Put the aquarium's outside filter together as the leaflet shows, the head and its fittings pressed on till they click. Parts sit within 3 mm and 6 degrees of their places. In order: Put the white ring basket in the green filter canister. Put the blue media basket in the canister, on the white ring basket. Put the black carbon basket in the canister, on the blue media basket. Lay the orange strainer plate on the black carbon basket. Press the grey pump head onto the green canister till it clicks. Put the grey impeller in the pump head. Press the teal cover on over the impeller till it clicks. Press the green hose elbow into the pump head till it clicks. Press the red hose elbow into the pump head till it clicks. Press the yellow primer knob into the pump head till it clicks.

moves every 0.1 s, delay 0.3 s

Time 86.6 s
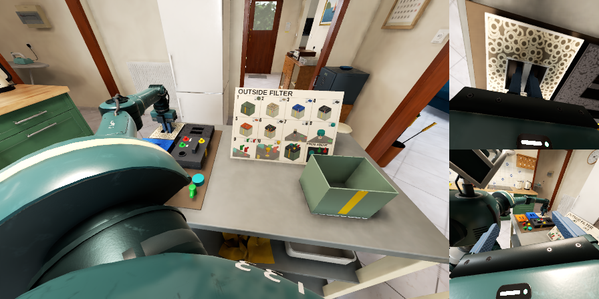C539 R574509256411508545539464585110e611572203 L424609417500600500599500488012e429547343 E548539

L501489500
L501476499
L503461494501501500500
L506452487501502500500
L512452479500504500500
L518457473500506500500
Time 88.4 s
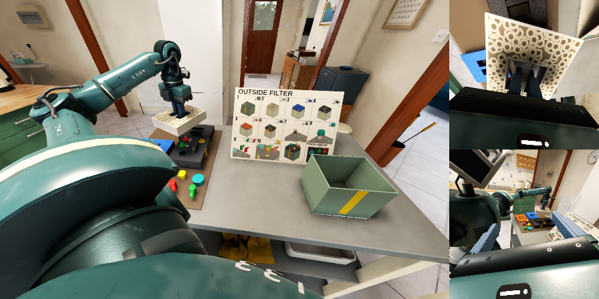C539 R574509256411508545539464585110e611572203 L460568378499600501582501443012e410539329 E548539

L548495474499515499500
L549496476500515499500
L549496477500515500500
L550496479500515500500e540497521
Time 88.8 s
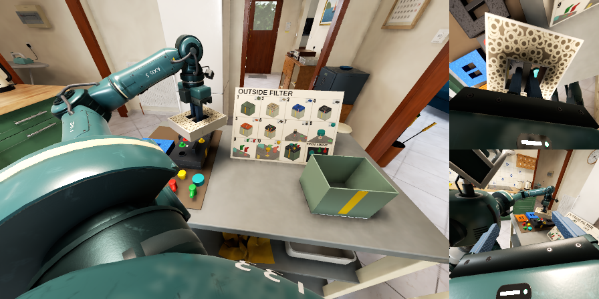C539 R574509256411508545539464585110e611572203 L479565366499600501568501426012e419539337 E548539

L551497481500514500500e541494519
L551497483500514499500e544495517
L551498485499515499500e546494514
L551499486499515500500e544486510
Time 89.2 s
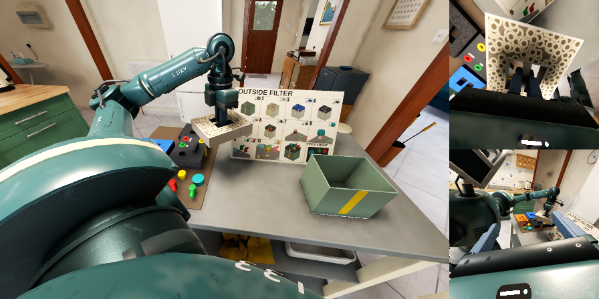C539 R574509256411508545539464585110e611572203 L501564356500600501550501413012e435538346 E548539

L552500488500514500500e546484507
L552500490501514499500e546483503
L553501492500515499500e547485500
L553500494500514499500e550489497
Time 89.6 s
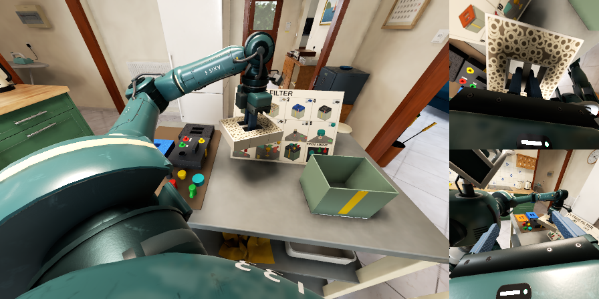C539 R574509256411508545539464585110e611572202 L523564350500600500530500405012e455533351 E548539

L553501496500513499500e551493494
L553502497501512500500
L554502499501511499500
L554503500500509499500
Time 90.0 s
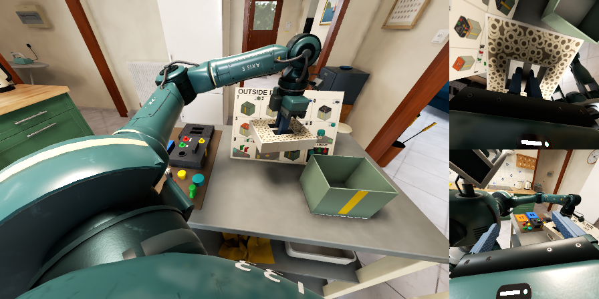C539 R574509256411508545539464585110e611572203 L546565347500600500509500400012e476529350 E548539

L552505501500506499500
L549506501500504500500
L538507499
L525507497501501499500
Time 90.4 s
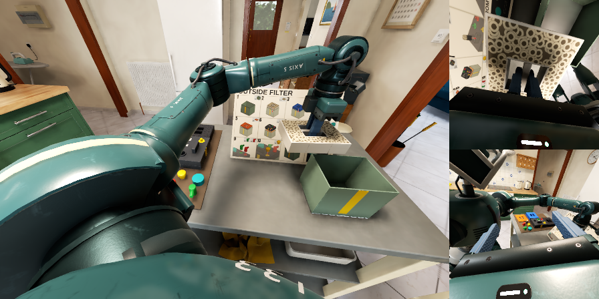C539 R574508256411508545539464585110e611572203 L569566347500600500494500400012e499527342 E548539

L512504498
hold
hold
hold
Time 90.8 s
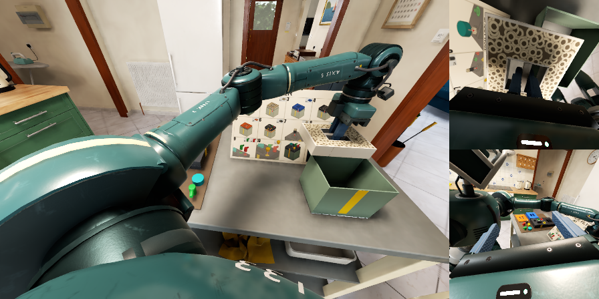C539 R574508256411508545539464585110e611572203 L583569346500600501491501400012e510528335 E548539

L501499490
L504499480
L506499473
L506499470499500500500
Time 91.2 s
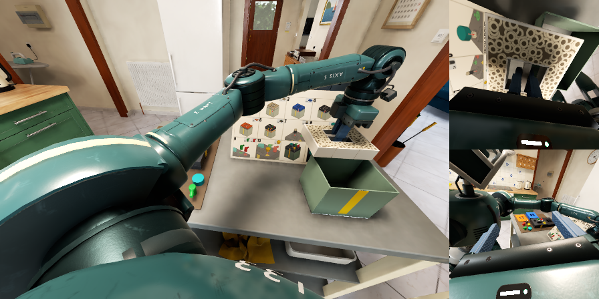C539 R574508256411508545539464585110e611572203 L584570344501600501491501400012e510528335 E548539

L506499469
L506499470
L505499476
L503501484
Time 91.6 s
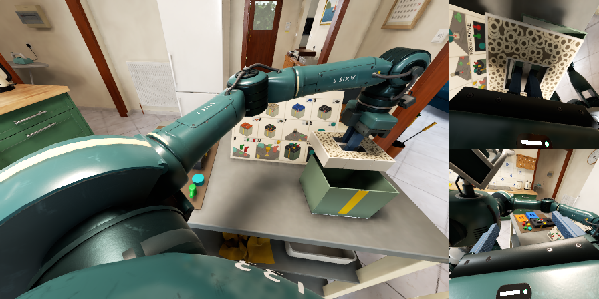C539 R574508256411508545539464585110e611572203 L587570332500600500491500400012e513528333 E548539

L501504492
L500507497500501501500
L500509500
L500509500500500500500
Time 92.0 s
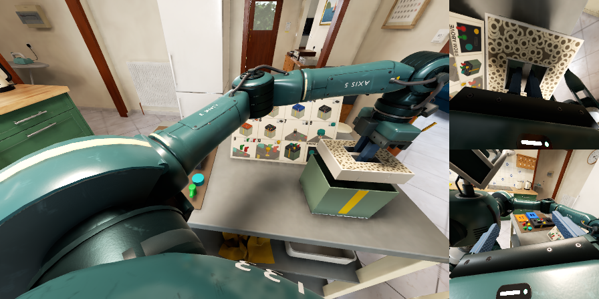C539 R574508256411508545539464585110e611572203 L588571325501600500491500400012e515529332 E548539

L500509500
L500509500
L500509500
L499508500
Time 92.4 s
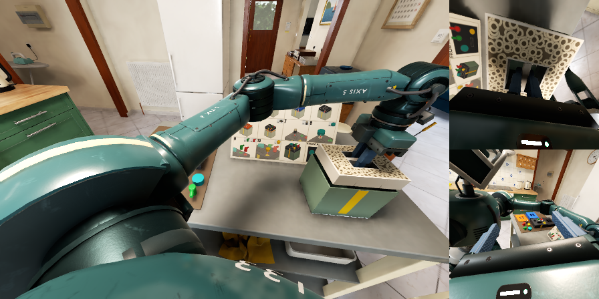C539 R574508256411508545539464585110e611572203 L588575325500600500490500400012e515530332 E548539

L499506499
L500501499
hold
hold
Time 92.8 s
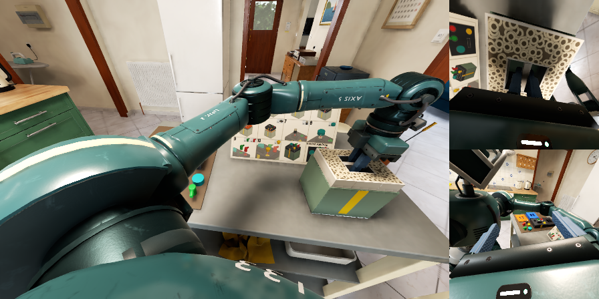C539 R574508256411508545539464585110e611572203 L588579325500600500491500400012e514533333 E548539

L500508499
L500519499
L499526499
L500527499
L500529499
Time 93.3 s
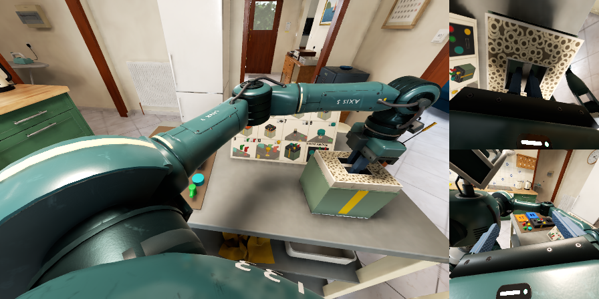C539 R574508256411508545539464585110e611572203 L588583325500600500491500400012e514535333 E548539

L500530499
L499529498
L499528498
L500525498
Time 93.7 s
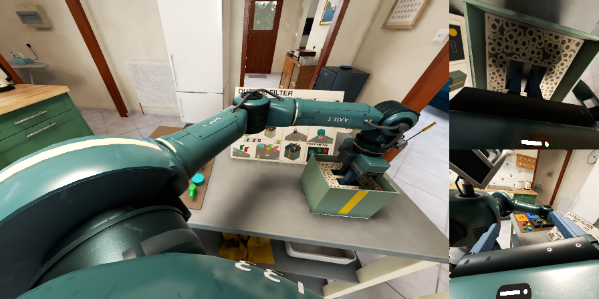C539 R574508256411508545539464585110e611572203 L588595325500600500491500400012e514540333 E548539

L500521499499500500500
L500516499
L500511499
L500505499
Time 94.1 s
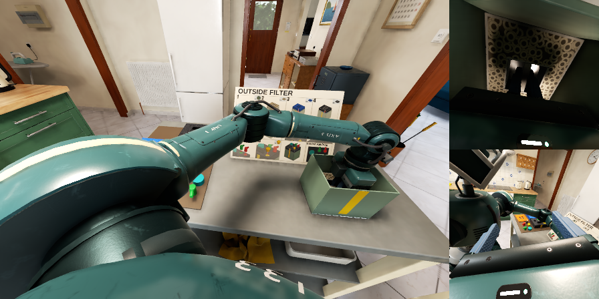C539 R574508256411508545539464585110e611572203 L588607325500600500490500400012e514547333 E548539

hold
hold
L500502499
L500500500499500500515
hold
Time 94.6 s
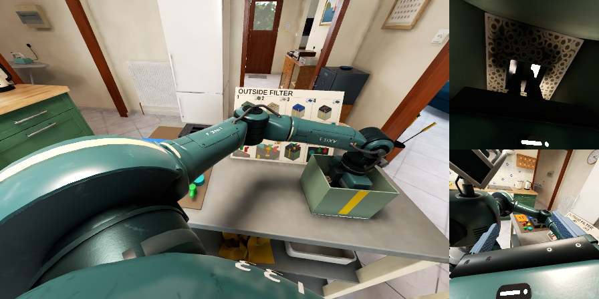C539 R574508256411508545539464585110e611572203 L589609325500600500491500400012e515548333 E548539

hold
hold
L500498500
L500489500
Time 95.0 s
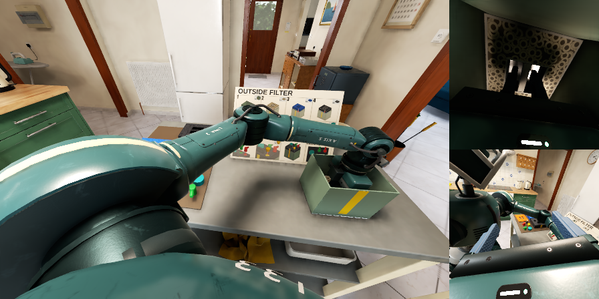C539 R574508256411508545539464585110e611572203 L588609325500600500490500400027e514548333 E548539

L500477500
L500463501
L500453501
L500449501501500500500
L499450500
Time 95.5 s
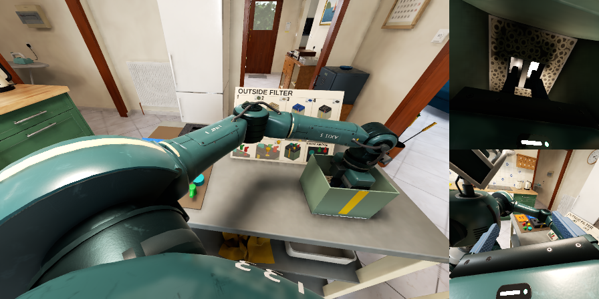C539 R574508256411508545539464585110e611572203 L588603325500600499491499400027e514543334 E548539

L500460500
L500473500
L500487500
hold
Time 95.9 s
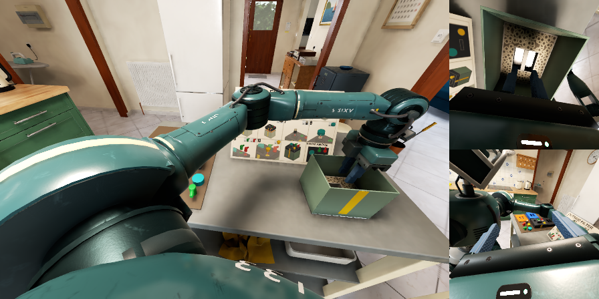C539 R574508256411508545539464585110e611572203 L588584325500600500491500400027e514535333 E548539

hold
L500500500
L499499501
L492495503
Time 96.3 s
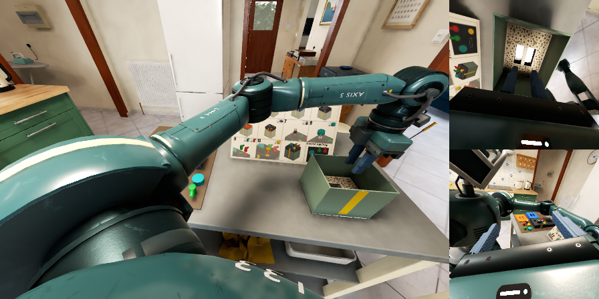C539 R574508256411508545539464585110e611572203 L588576325500600500491500400027e515532333 E548539

L482491505
L468491510
L456494514
L450498516
L449501516
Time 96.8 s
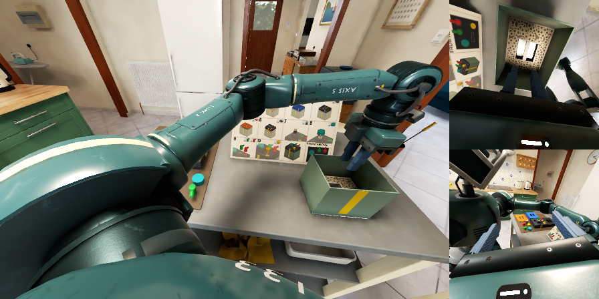C539 R574508256411507545539464585110e611572203 L581573327500600500491500400027e507531338 E548539

L449503516
L449503516
L449503516
L449504516
